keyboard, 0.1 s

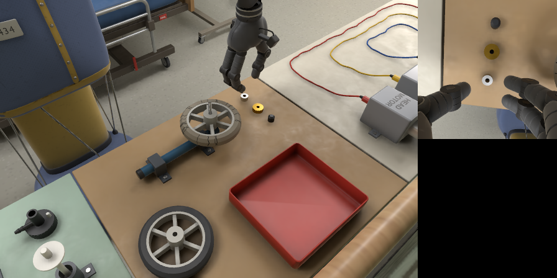R 90 543 697, 4 100 0, -75 3 -66, 46, tips 0 -36 177, 15 33 178, -15 33 178. Camera 1384, -2 75 66, 100 2 0

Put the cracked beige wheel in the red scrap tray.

> a7 r20 s6 k1 q4 l3 x1 middle 0 1 0
